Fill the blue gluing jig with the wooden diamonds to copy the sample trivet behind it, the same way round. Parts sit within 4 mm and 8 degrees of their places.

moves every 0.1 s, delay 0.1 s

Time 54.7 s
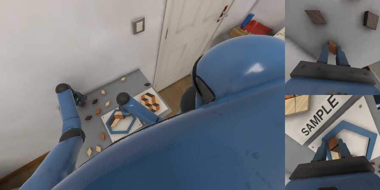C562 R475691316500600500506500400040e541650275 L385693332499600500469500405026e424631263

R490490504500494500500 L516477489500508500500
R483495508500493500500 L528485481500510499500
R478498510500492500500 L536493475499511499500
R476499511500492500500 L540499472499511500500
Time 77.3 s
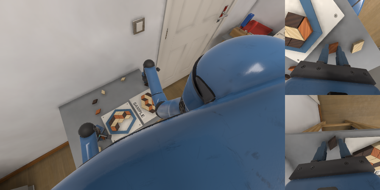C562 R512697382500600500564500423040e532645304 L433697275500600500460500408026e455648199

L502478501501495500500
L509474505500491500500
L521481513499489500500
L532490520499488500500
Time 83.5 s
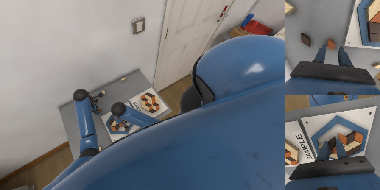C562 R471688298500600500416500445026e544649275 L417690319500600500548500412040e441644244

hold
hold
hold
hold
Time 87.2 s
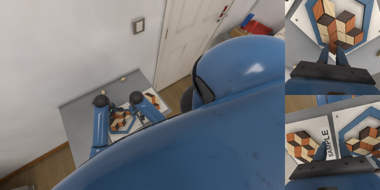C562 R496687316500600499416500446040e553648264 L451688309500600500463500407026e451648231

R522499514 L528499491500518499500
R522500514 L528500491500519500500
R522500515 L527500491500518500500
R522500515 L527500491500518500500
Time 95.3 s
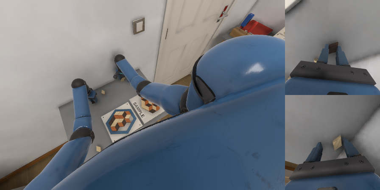C562 R462697393500600500405500532068e505626327 L407691340500600501400500507026e434633264

L531485485499491500500
L540494481499490500500
L544498479500490500500
L545500479500490500500
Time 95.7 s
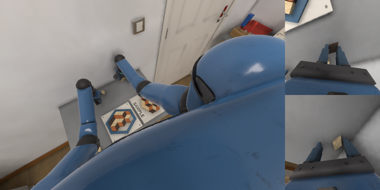C562 R462697393500600500405500532068e505626327 L423687332499600501400499492026e441640255

L545501479499490499500
L545501478499490499500
L545500478500489499500
L545500479500489500500
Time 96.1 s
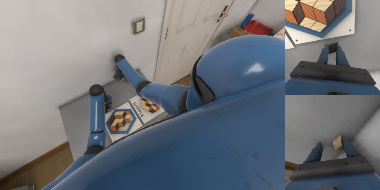C562 R462697393500600500405500532068e505626327 L444687323500600500403500476026e449644245

L545500479500490500500
L545500479500490499500
L545500478500490499500
L545500479499490499500
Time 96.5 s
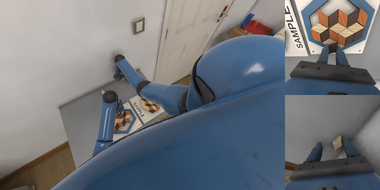C562 R462697393500600500405500532068e505626327 L464687314500600501408500461026e454647236

L544501480499490499500
L538502482500490500500
L529503486500491500500
L515502493500494499500
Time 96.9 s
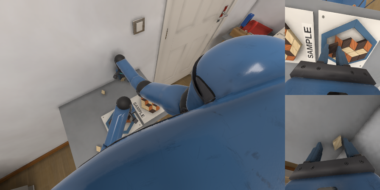C562 R461697393500600500405500532068e505626327 L480688306499600500415499448026e456648232

L504501498
R500500500
hold
hold
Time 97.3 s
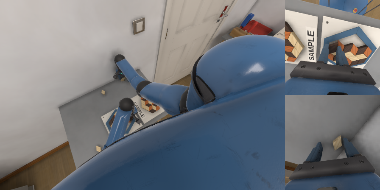C562 R462697393500600500405500532068e505626327 L481688306500600500416500446026e457648232

L501502500
L501505500
L500508500
L499509500
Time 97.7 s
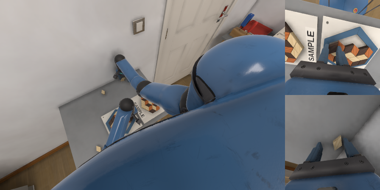C562 R462697393500600500405500532068e505626327 L481691306500600500416500446026e456648231

L498506500
L498503500
L499502500
L500502500
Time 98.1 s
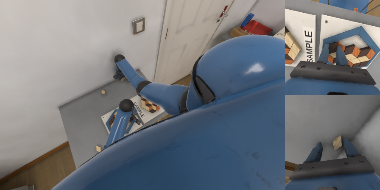C562 R462697393500600500405500532068e505626327 L481693306500600500416500446026e456648231

L500502500
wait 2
R500500500500500500460 L500499500500500500514
R500500500500500500460
R500499500500500500460
hold
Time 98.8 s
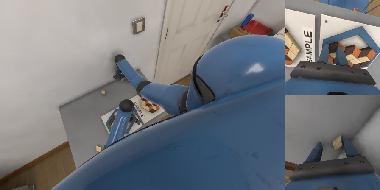C562 R462697393500600500405500532068e505626327 L481693306500600500416500446026e456648231

hold
R500500499500500500465
hold
R500500500
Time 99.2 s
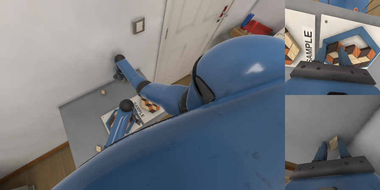C562 R462697393500600500405500532028e505626327 L481693306500600500416500446040e456648231

R500498500 L500499499
R501486498 L499493499500498500500
R502474493500501500496 L497487497500495500500
R503476481500502500500 L491489491500493500500
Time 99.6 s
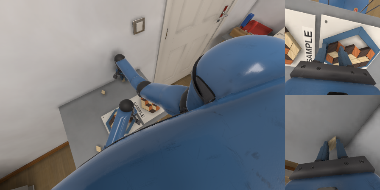C562 R462693392500600500405500533027e507628325 L480691305500600500417500444040e456648230

R504485469 L484495483500491500500
R504493459500502499500 L479499478500491500500
R505498454 L477500477500491500500
R506501452499502500500 L476500476500491500500
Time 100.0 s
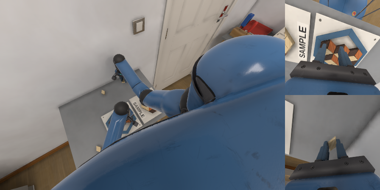C562 R464687378500600501406500535026e512638312 L473689298500600500425501434040e452649221

R506501452499502500500 L477500476500491501500
R506501452499502500500 L477500477500491501500
R507500452499502500500 L476500477499491500500
R507500452499502500500 L476500476499490500500
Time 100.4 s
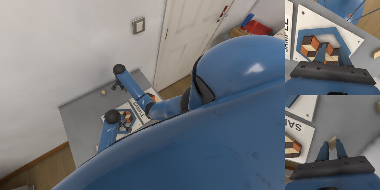C562 R466687357500600500407500538026e520645297 L462689288500600501435501424040e450650209

R506501452500502500500 L476500476500490500500
R506501452500502500500 L476500476500491501500
R506500452 L477500476500491501500
R506500453499502500500 L477500476500491501500
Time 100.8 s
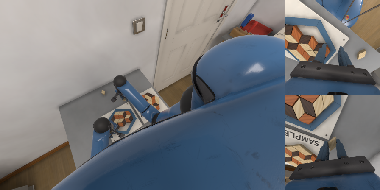C562 R470687336500600501409499541026e530649284 L452689277500600500447500415040e451648198

R506500453 L476500476500491500500
R506500453499502500500 L476500476500491500500
R506500453499502500500 L477500477500491501500
R506500453499502500500 L476500477499491501500
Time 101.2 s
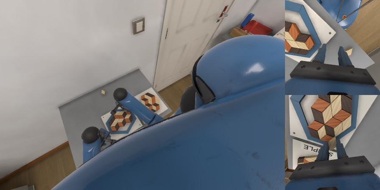C562 R472687315500600500410500543026e541650275 L441689266501600501459501409040e456646188

R506501454 L477500477499491501500
R505502461499502500500 L480503480500491500500
R503503470 L485505485500491500500
R501502484 L492504492
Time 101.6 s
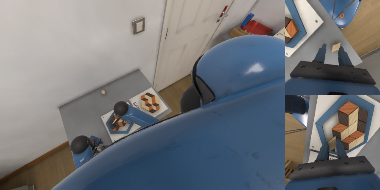C562 R475688297500600500411500546026e549649273 L432690257501600501473501404040e465643185

R500501495
L499500500
hold
L500500500
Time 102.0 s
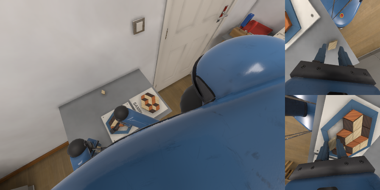C562 R475688294500600499411500546026e550649273 L431691255500600500475500403040e465643184

R501503500 L500504500500501501500
R500506500 L500508500500503500500
R500508500 L499510500500503500500
R500509501 L499509500
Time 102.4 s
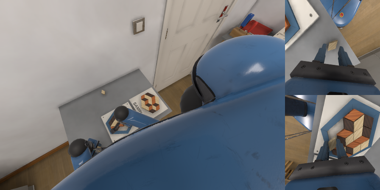C562 R475690294500600499411500546026e550649273 L431693256500600500473500404040e465643184

R499506502 L500508501
R498502502 L500507500
R499502501 L500505500
R500503500501501500500 L500503500
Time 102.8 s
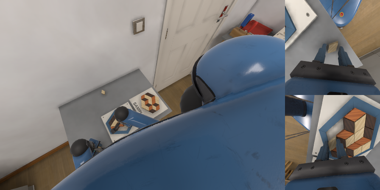C562 R475692295500600499411500546026e550649273 L430697255500600500472500404040e466643184

R500502500
R500501500500500500500
R500500500 L500500500
hold
R500500500500500500514 L500500500500500500483
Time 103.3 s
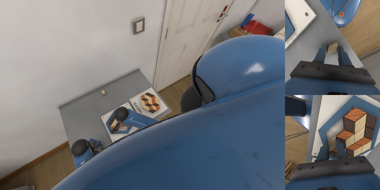C562 R475693295500600500411500546026e550649273 L430697256500600500472500404040e466643184

hold
hold
hold
hold
hold
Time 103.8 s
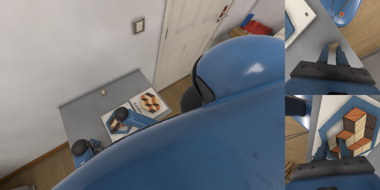C562 R475693295500600500411500546040e550649273 L430697256500600500472500404026e466643184

R500499500 L500498500
R500493501500498500500 L501486500500505500496
R498487503500497500500 L502475501500510500500
R492489510500495500500 L505477505500514500500
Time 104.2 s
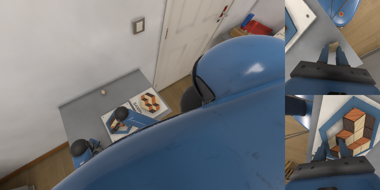C562 R474690296500600500410500543040e549649273 L431690256500600500462500407026e465643184

R486495518500494500500 L509485509500517500500
R481498523500495500500 L511493511499518500500
R478499526500495500500 L512498512499518499500
R478500527500494500500 L513500513500518499500
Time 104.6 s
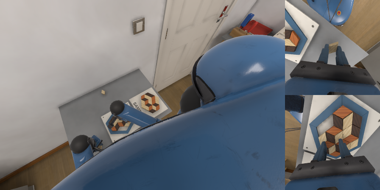C562 R465689306500600500406500535040e539650276 L436687261500600500438500421026e460645186

R479500526500494500500 L513501512501518500500
R479499526500494500500 L513500512500518500500
R479499526501494500500 L514499512500518499500
R479500526501494500500 L513500512500518499500
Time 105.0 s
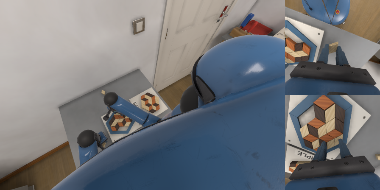C562 R457689316500600500404500527040e527649282 L441687266500600500421500438026e455646189

R478500526500494500500 L513500513500518500500
R478499526500495500500 L513500513500518500500
R479499527501495501500 L513500513500518500500
R479500526501494501500 L513500512500518499500
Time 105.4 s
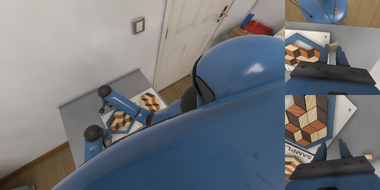C562 R447689328500600500402500519040e516646289 L447688271499600500407499463026e452647194

R479500526500494500500 L514499512500518499500
R479499526500494500500 L513499512500518500500
R479499526500494500500 L513500512500518500500
R479499526500495500500 L513500512500518500500
